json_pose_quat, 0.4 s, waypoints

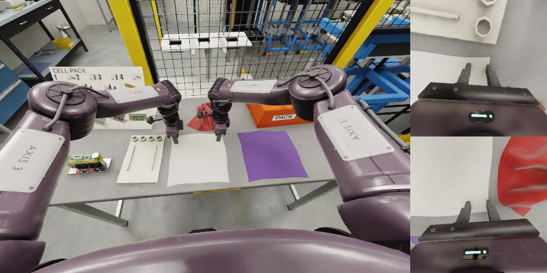R 590 -117 14, 0 0 -100, 100 -2 0, 36. L 595 91 14, 0 0 -100, 100 -3 0, 35. Base. Head -6 53. Camera 131 -7 625, 60 -6 -80, -10 -100 0
{"right": {"position": [0.590, -0.117, 0.014], "rotation": [0.000, 0.714, 0.700, 0.003], "gripper": 0.036}, "left": {"position": [0.595, 0.091, 0.014], "rotation": [0.001, 0.716, 0.698, -0.001], "gripper": 0.035}, "base": [0.000, 0.000, 0.000], "head": [-0.099, 0.919]}

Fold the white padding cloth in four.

{"right": {"position": [0.590, -0.118, 0.012], "rotation": [0.000, 0.714, 0.700, 0.002], "gripper": 0.031}, "left": {"position": [0.595, 0.092, 0.012], "rotation": [0.000, 0.716, 0.698, -0.001], "gripper": 0.031}, "base": [0.000, -0.001, 0.000]}
